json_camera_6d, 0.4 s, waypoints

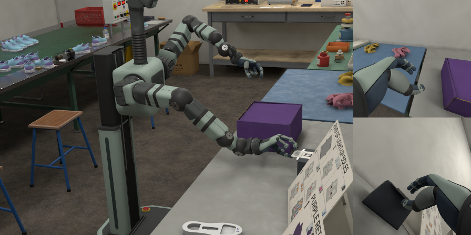R 426 125 1814, 80 52 -28, 33 -79 -51, 27, tips 13 20 104, 20 59 105, 5 59 105, -8 34 55. L 373 -197 2337, 25 88 -41, -96 16 -24, 40, tips 12 -13 104, 20 -65 105, 5 -66 105, -8 -34 56. Base. Camera 843, -6 -94 -34
{"right": {"position": [0.426, 0.125, 1.814], "rotation": [0.493, -0.319, 0.809, 0.332, -0.791, -0.514], "gripper": 0.027, "thumb": [0.013, 0.020, 0.104], "index": [0.020, 0.059, 0.105], "middle": [0.005, 0.059, 0.105], "ring": [-0.008, 0.034, 0.055]}, "left": {"position": [0.373, -0.197, 2.337], "rotation": [0.151, -0.449, -0.881, -0.957, 0.157, -0.244], "gripper": 0.040, "thumb": [0.012, -0.013, 0.104], "index": [0.020, -0.065, 0.105], "middle": [0.005, -0.066, 0.105], "ring": [-0.008, -0.034, 0.056]}, "base": [0.000, 0.000, 0.000]}

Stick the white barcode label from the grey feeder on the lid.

{"right": {"position": [0.440, 0.130, 1.807], "rotation": [0.494, -0.318, 0.809, 0.335, -0.790, -0.514], "gripper": 0.027, "thumb": [0.013, 0.020, 0.104], "index": [0.020, 0.059, 0.105], "middle": [0.005, 0.059, 0.105], "ring": [-0.008, 0.034, 0.055]}, "left": {"position": [0.373, -0.196, 2.337], "rotation": [0.151, -0.449, -0.881, -0.957, 0.156, -0.244], "gripper": 0.040, "thumb": [0.012, -0.013, 0.104], "index": [0.020, -0.065, 0.105], "middle": [0.006, -0.066, 0.105], "ring": [-0.008, -0.034, 0.056]}, "base": [0.000, 0.000, 0.000]}
